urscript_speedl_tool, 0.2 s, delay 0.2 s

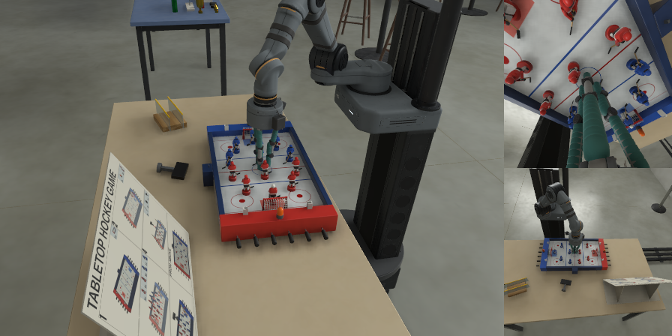R 40 678 1053, -1 100 1, -99 -1 -15, 20. Base. Camera 739, 1 55 83, 100 -1 0

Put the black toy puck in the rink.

speedl(in_tool([0.001, 0.000, 0.018, 0.00, 0.00, 0.00]), a=5)
rq_move(226)
set_base([0.000, 0.000, 0.00])
